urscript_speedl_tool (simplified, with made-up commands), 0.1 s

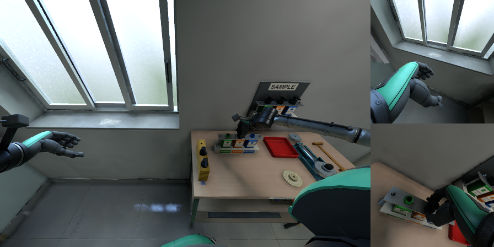R 303 469 461, 0 100 0, 15 0 99, 24, tips 15 28 124, 24 67 125, 6 67 125, -10 40 63, -21 39 57. L -370 346 271, 42 82 38, 66 1 -75, 64, tips 15 -7 124, 21 -86 125, 4 -86 126, -12 -87 121, -28 -89 109. Base. Camera 600, 1 65 76, 100 -1 0

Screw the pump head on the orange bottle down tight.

right: speedl(in_tool([0.003, 0.003, -0.003, 0.01, 0.00, 2.05]), a=5)
right: rq_move(232)
right: set_thumb([0.000, 0.000, 0.000])
right: set_index([0.000, 0.000, 0.000])
right: set_middle([0.000, 0.000, 0.000])
right: set_ring([0.000, 0.000, 0.000])
right: set_little([0.003, 0.000, -0.009])
left: speedl(in_tool([0.000, 0.000, 0.000, 0.00, 0.00, 0.00]), a=5)
left: rq_move(85)
left: set_thumb([0.000, 0.000, 0.000])
left: set_index([0.000, 0.000, 0.000])
left: set_middle([0.000, 0.000, 0.000])
left: set_ring([0.000, 0.000, 0.000])
left: set_little([0.000, 0.000, 0.000])
set_base([0.000, 0.000, 0.00])
